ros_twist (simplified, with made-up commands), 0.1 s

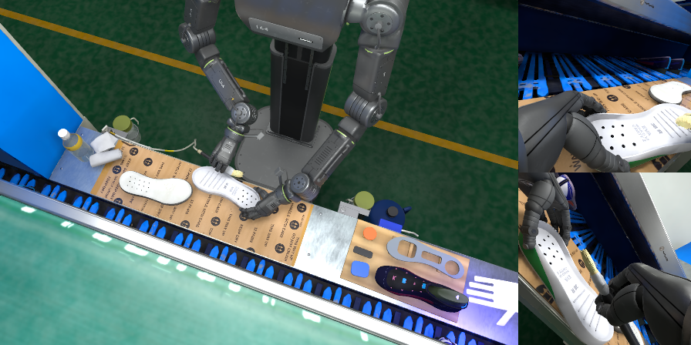R 390 -115 61, 34 -25 -90, 94 1 35, 0, tips 12 37 102, 17 44 105, 4 41 104, -10 37 101, -23 43 92. L 449 3 26, -14 -75 -65, -98 18 -1, 71, tips 13 3 104, 18 -80 105, 4 -81 105, -10 -81 102, -23 -78 91. Base. Camera 781 188 1252, -33 -14 -93, -34 94 -2

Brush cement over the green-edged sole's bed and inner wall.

right_twist: {linear: {x: -0.019, y: -0.067, z: 0.004}, angular: {x: -0.10, y: 0.06, z: 0.00}}
right_gripper: {position: 0.000}
right_thumb: {thumb_x: 0.000, thumb_y: 0.000, thumb_z: 0.000}
right_index: {index_x: 0.006, index_y: -0.011, index_z: -0.003}
right_middle: {middle_x: -0.002, middle_y: -0.013, middle_z: -0.005}
right_ring: {ring_x: 0.000, ring_y: 0.000, ring_z: 0.000}
right_little: {little_x: 0.000, little_y: 0.000, little_z: 0.000}
left_twist: {linear: {x: 0.000, y: 0.000, z: 0.000}, angular: {x: 0.00, y: 0.00, z: 0.00}}
left_gripper: {position: 0.056}
left_thumb: {thumb_x: 0.000, thumb_y: 0.000, thumb_z: 0.000}
left_index: {index_x: 0.000, index_y: 0.000, index_z: 0.000}
left_middle: {middle_x: 0.000, middle_y: 0.000, middle_z: 0.000}
left_ring: {ring_x: 0.000, ring_y: 0.000, ring_z: 0.000}
left_little: {little_x: 0.000, little_y: 0.000, little_z: 0.000}
cmd_vel: {linear: {x: 0.000, y: 0.000}, angular: {z: 0.00}}
